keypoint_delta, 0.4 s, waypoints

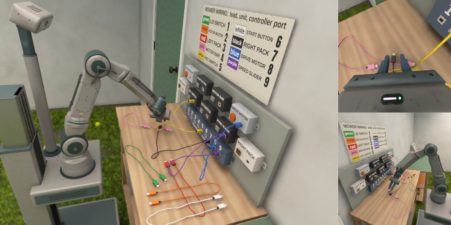R 3 669 1127, 10 75 66, 99 0 -15, 30. Base. Camera 1562, 4 48 88, 100 -7 0

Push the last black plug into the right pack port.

R486554509515501500513501491 B500500500
